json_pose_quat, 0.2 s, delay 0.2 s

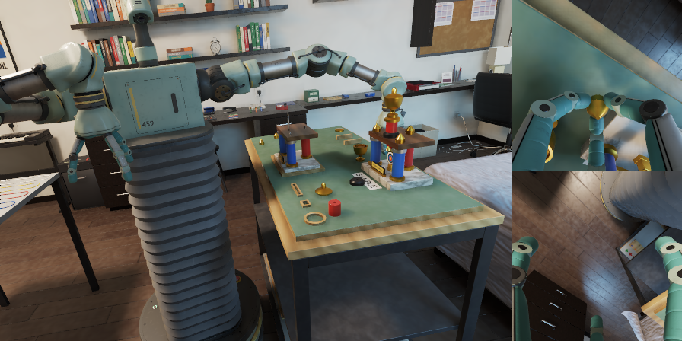R 354 -146 234, 0 0 -100, 0 100 0, 142, tips 0 -82 147, 71 41 147, -71 41 147. L 253 788 64, 0 0 -100, 66 75 0, 20, tips 0 18 147, 14 -8 146, -17 -10 146. Base. Camera 1116 -33 463, -88 29 -37, 35 93 -10
{"right": {"position": [0.354, -0.146, 0.234], "rotation": [0.001, -0.001, -1.000, 0.000], "gripper": 0.142, "thumb": [0.000, -0.082, 0.147], "index": [0.071, 0.041, 0.147], "middle": [-0.071, 0.041, 0.147]}, "left": {"position": [0.253, 0.788, 0.064], "rotation": [0.001, 0.355, 0.935, 0.001], "gripper": 0.020, "thumb": [0.000, 0.018, 0.147], "index": [0.014, -0.008, 0.146], "middle": [-0.017, -0.010, 0.146]}, "base": [0.000, 0.000, 0.000]}

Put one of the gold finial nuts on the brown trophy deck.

{"right": {"position": [0.354, -0.147, 0.233], "rotation": [0.001, -0.001, -1.000, -0.001]}, "left": {"position": [0.232, 0.754, 0.144], "rotation": [0.001, 0.234, 0.972, 0.002], "gripper": 0.006, "thumb": [0.000, 0.006, 0.141], "index": [0.001, -0.001, 0.139], "middle": [-0.002, 0.000, 0.139]}}
